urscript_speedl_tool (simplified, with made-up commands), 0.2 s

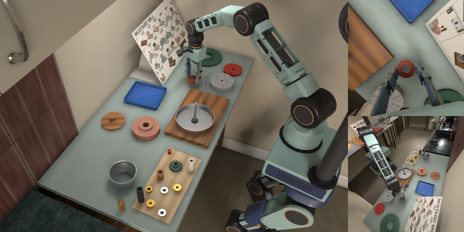R 97 1017 1265, -1 100 1, -68 -1 73, 53. Base. Camera 1070, 0 72 70, 100 0 0

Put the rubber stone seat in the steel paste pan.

speedl(in_tool([0.108, -0.052, -0.183, 0.00, 0.00, 0.00]), a=5)
rq_move(159)
set_base([0.000, 0.000, 0.00])
